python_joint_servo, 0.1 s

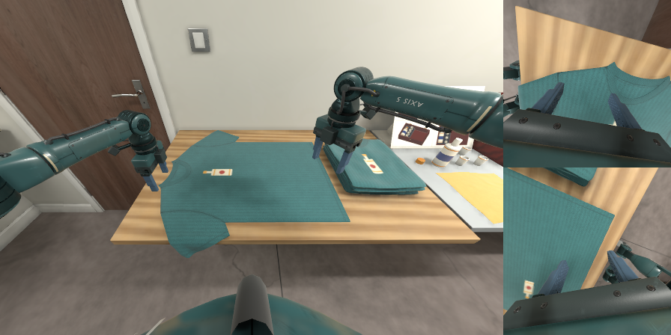R joints 99 40 -95 84 -83 92 -80, 524 -219 204, -1 -1 -100, -83 -56 1, 73. L joints 80 43 -83 67 83 -87 115, 569 320 94, 0 0 -100, 100 1 0, 83. Torso joints 388. Base. Head 0 40. Camera 114 0 525, 77 0 -64, 0 -100 0
right.servo_j([1.734, 0.696, -1.661, 1.471, -1.443, 1.611, -1.397])
right.gripper.move(0.073)
left.servo_j([1.389, 0.744, -1.454, 1.168, 1.453, -1.514, 2.001])
left.gripper.move(0.083)
torso.move(0.388)
base.move(0.000, 0.000, 0.000)
head.move(0.002, 0.699)

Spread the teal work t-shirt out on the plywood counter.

right.servo_j([1.688, 0.725, -1.681, 1.433, -1.479, 1.558, -1.327])
right.gripper.move(0.069)
left.servo_j([1.380, 0.742, -1.454, 1.165, 1.449, -1.505, 2.000])
left.gripper.move(0.079)
